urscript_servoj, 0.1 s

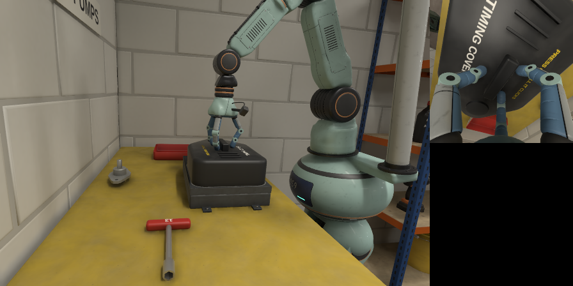R joints 0 10 124 0 39 0, 372 2 999, 1 0 -100, 100 0 1, 59, tips 0 -38 146, 33 18 146, -33 18 146. Torso joints 296. Base. Camera 542 748 1161, -19 -96 -21, -98 19 5
servoj([-0.0031, 0.1679, 2.1719, 0.0027, 0.6809, 0.0022])
rq_move(149)
set_thumb([0.000, -0.038, 0.146])
set_index([0.033, 0.018, 0.146])
set_middle([-0.033, 0.018, 0.146])
set_torso([0.296])
set_base([0.000, 0.000, 0.0000])

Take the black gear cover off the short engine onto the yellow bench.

servoj([-0.0021, 0.1730, 2.1725, 0.0060, 0.6783, -0.0020])
rq_move(169)
set_thumb([0.000, -0.030, 0.146])
set_index([0.025, 0.015, 0.146])
set_middle([-0.025, 0.014, 0.146])
